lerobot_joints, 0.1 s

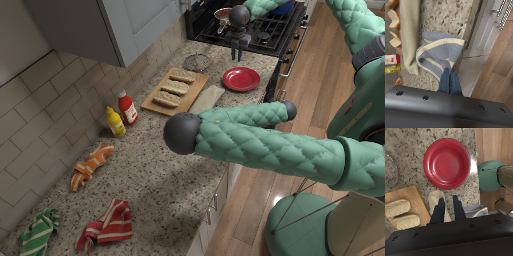R joints 118 69 -115 125 -81 86 -28, 615 -360 633, -1 0 -100, -99 15 1, 20. L joints 97 10 -120 138 37 -92 39, 489 -88 468, 67 -10 -74, -73 11 -68, 3. Torso joints 717. Base. Camera 411 681 1366, 27 -58 -76, -94 -33 -8
{"right_j1.pos": 118.0, "right_j2.pos": 68.7, "right_j3.pos": -115.0, "right_j4.pos": 124.7, "right_j5.pos": -81.3, "right_j6.pos": 85.5, "right_j7.pos": -28.1, "right_grip.pos": 18, "left_j1.pos": 97.1, "left_j2.pos": 9.9, "left_j3.pos": -119.6, "left_j4.pos": 138.4, "left_j5.pos": 37.3, "left_j6.pos": -91.9, "left_j7.pos": 39.0, "left_grip.pos": 3, "t1.pos": 716.6, "forward.pos": 0.0, "left.pos": 0.0, "turn_left.pos": 0.0}

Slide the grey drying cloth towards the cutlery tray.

{"right_j1.pos": 118.0, "right_j2.pos": 68.7, "right_j3.pos": -115.0, "right_j4.pos": 124.7, "right_j5.pos": -81.3, "right_j6.pos": 85.5, "right_j7.pos": -28.1, "right_grip.pos": 18, "left_j1.pos": 96.5, "left_j2.pos": 9.1, "left_j3.pos": -120.3, "left_j4.pos": 138.8, "left_j5.pos": 35.8, "left_j6.pos": -93.9, "left_j7.pos": 40.6, "left_grip.pos": 0, "t1.pos": 716.7, "forward.pos": -0.2, "left.pos": 0.0, "turn_left.pos": 0.0}
